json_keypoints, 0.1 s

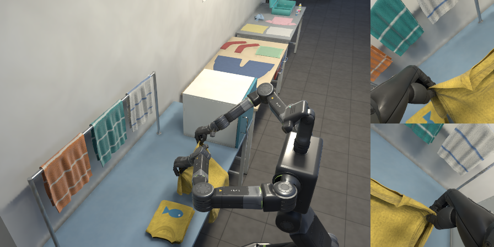R 571 -235 203, 14 1 -99, 99 3 14, 0, tips 15 40 124, 21 51 126, 4 48 126, -13 47 122, -28 49 109. L 570 38 202, 14 0 -99, -99 4 -14, 0, tips 12 -45 123, 22 -50 126, 2 -54 127, -13 -47 122, -28 -49 109. Base. Camera 1 1191 1439, 34 -74 -58, -91 -41 -2
{"right": {"points": [554.6, -236.2, 321.8, 561.4, -235.6, 201.6, 581.2, -235.0, 204.3], "thumb": [15.2, 39.6, 124.5], "index": [21.3, 51.0, 125.9], "middle": [4.4, 48.3, 125.8], "ring": [-12.7, 46.5, 121.8], "little": [-28.0, 49.3, 109.3]}, "left": {"points": [552.9, 37.7, 321.1, 560.1, 37.9, 200.9, 579.9, 37.1, 203.7], "thumb": [11.7, -45.4, 123.3], "index": [22.1, -50.1, 125.6], "middle": [2.3, -53.5, 127.2], "ring": [-12.8, -47.4, 121.8], "little": [-28.0, -48.8, 109.4]}, "base": [0.0, 0.0, 0.000]}

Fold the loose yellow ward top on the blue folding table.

{"right": {"points": [556.2, -236.4, 321.3, 562.9, -235.8, 201.1, 582.7, -235.1, 203.8], "thumb": [22.1, 83.6, 97.1], "index": [18.3, 23.4, 111.7], "middle": [5.0, 34.8, 117.7], "ring": [-12.6, 47.0, 121.8], "little": [-27.9, 50.1, 109.3]}, "left": {"points": [554.7, 37.9, 320.6, 561.7, 38.1, 200.4, 581.5, 37.4, 203.3], "thumb": [21.3, -86.4, 96.4], "index": [17.7, -22.8, 110.8], "middle": [5.2, -36.3, 118.1], "ring": [-12.8, -48.1, 121.8], "little": [-27.5, -49.6, 109.3]}, "base": [48.5, 0.0, 0.000]}
